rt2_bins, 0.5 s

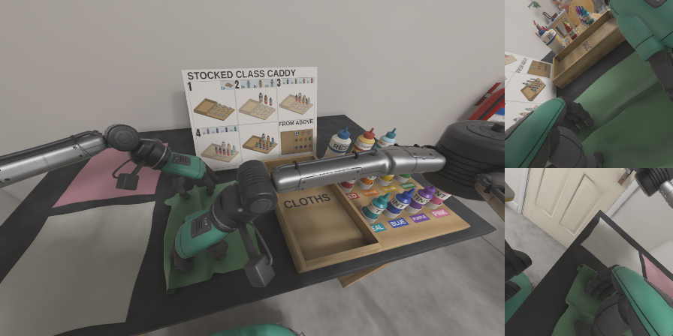R 316 55 15, 0 0 -100, -7 100 0, 43, tips 15 18 124, 21 76 125, 4 76 125, -12 77 122, -28 78 109. L 492 82 15, 1 -1 -100, -13 99 -1, 43, tips 15 -18 124, 21 -76 126, 4 -76 125, -12 -76 122, -28 -78 109. Base. Head -9 31. Camera 182 -14 399, 71 -13 -69, -15 -99 3

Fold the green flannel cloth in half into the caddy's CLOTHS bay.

0 128 128 127 128 128 128 193 128 132 128 128 125 128 128 125 128 128 123 128 128 123 128 128 128 128 128 128 128 199 129 115 126 128 135 127 128 133 127 128 133 128 128 133 128 128 128 128 128 128
